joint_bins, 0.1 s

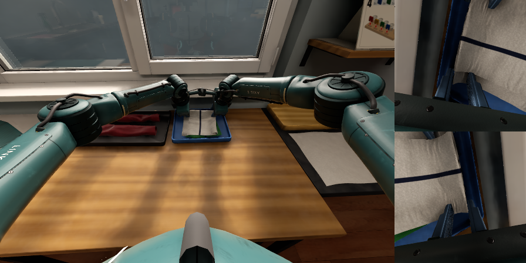R joints 96 12 -117 53 -83 43 -50, 705 -78 51, 51 17 -84, 85 4 53, 26. L joints 85 9 -91 52 69 -58 -40, 700 47 53, 52 -12 -84, -85 -5 -52, 26. Torso joints 309. Base. Head 0 41. Camera 114 0 445, 75 0 -66, 0 -100 0

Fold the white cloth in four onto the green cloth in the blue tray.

131 130 128 132 128 130 129 60 130 130 129 132 128 125 129 59 128 128 128 128 128 128
